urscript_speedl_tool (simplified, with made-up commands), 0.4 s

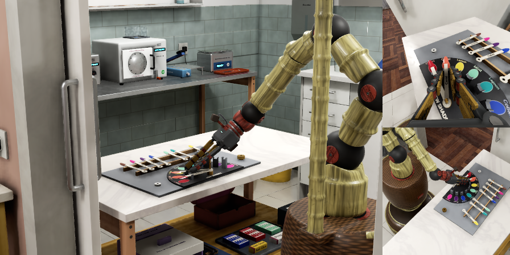R 3 602 1891, -74 64 -19, -24 0 97, 20. Camera 648, 0 24 97, 100 1 0

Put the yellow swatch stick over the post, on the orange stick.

speedl(in_tool([0.004, 0.000, -0.003, 0.00, 0.00, 0.00]), a=5)
rq_move(225)
